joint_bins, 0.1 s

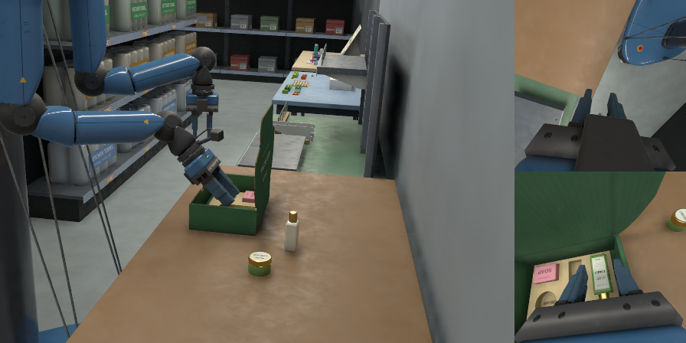R joints -28 -10 98 -31 -53 -132, 488 -106 76, 69 -10 -71, -16 -99 -1, 48. L joints 17 -7 113 1 -107 -102, 376 302 119, 0 -2 -100, -100 -8 0, 31. Torso joints 788. Base. Camera 556 -1426 573, 0 95 -31, 100 2 4

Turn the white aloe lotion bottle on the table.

136 125 138 133 121 132 142 128 128 128 128 128 128 85 128 128 128 128
